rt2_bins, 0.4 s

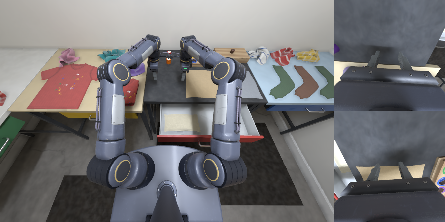R 648 -102 868, 0 0 -100, 100 -1 0, 53. L 650 87 869, 0 0 -100, -100 1 0, 52. Base. Head 0 60. Camera 41 14 1426, 50 -1 -87, 0 -100 1

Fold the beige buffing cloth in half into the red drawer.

0 128 125 128 129 128 128 133 128 125 129 129 128 128 133 125 108 128 128 128
